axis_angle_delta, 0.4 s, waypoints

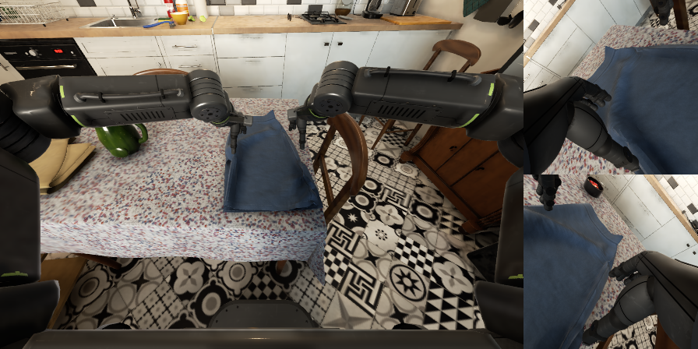R 558 -103 69, 2 0 -100, 98 21 2, 79, tips 13 -7 104, 18 83 106, 4 86 105, -11 87 103, -23 85 87. L 552 69 58, 2 -1 -100, -98 22 -2, 81, tips 13 7 104, 17 -86 105, 3 -86 105, -10 -86 103, -23 -84 88. Base. Head 0 49. Camera 132 0 382, 66 0 -75, 0 -100 0

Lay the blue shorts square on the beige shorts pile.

right position: 1.3 1.8 -5.2; rotation: 0.40 -0.09 -0.91 0.8; gripper: 7.9; thumb: 0.0 0.0 0.0; index: 0.0 0.3 -0.1; middle: 0.0 0.0 0.0; ring: 0.0 0.0 0.0; little: 0.0 0.0 0.0
left position: 1.9 0.1 -4.6; rotation: 0.03 -0.33 0.94 1.2; gripper: 8.0; thumb: 0.0 0.0 0.0; index: 0.0 0.1 0.0; middle: 0.0 -0.1 0.0; ring: 0.0 0.0 0.0; little: 0.0 -0.2 0.0
base: 0.0 0.0 0.0
head: -0.1 0.0
